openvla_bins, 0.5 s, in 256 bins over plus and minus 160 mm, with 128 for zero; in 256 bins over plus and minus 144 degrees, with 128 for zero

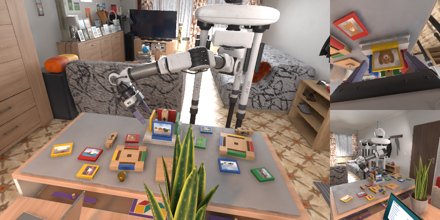R -92 29 954, 55 79 28, 13 -41 90, 103. Base. Camera 568, 3 -89 -46

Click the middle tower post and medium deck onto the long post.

87 133 111 109 100 136 145 128 128 128
